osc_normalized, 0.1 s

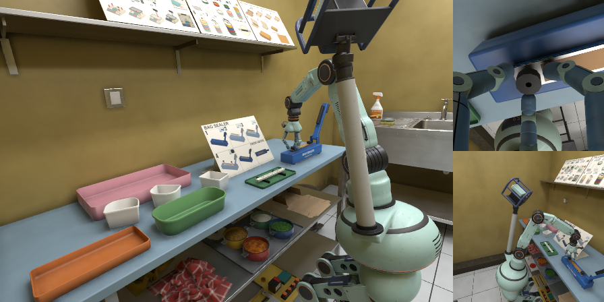R 387 -195 90, 1 0 -100, -77 -64 -1, 36, tips 0 -26 147, 23 13 146, -22 13 147. Base. Camera -306 971 435, 71 -66 -25, -69 -72 -7

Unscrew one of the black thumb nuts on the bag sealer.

[0.000, 0.000, 0.000, 0.000, 0.000, 0.019, 0.63, 0.000, 0.000, 0.000, 0.000, 0.000, 0.000, 0.000, 0.000, 0.000, 0.000, 0.000, 0.000]
